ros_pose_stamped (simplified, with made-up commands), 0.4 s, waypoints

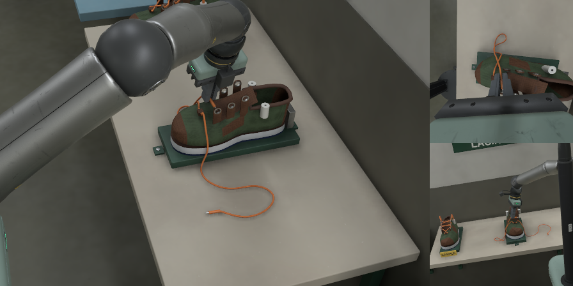R 587 341 141, -5 26 -97, 98 18 0, 5. Camera 235 -607 932, 27 68 -68, 95 -32 5
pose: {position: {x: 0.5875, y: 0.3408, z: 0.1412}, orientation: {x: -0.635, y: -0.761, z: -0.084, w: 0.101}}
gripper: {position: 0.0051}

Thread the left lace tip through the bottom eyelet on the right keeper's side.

pose: {position: {x: 0.5937, y: 0.3271, z: 0.1338}, orientation: {x: -0.686, y: -0.725, z: -0.041, w: 0.044}}
gripper: {position: 0.0001}
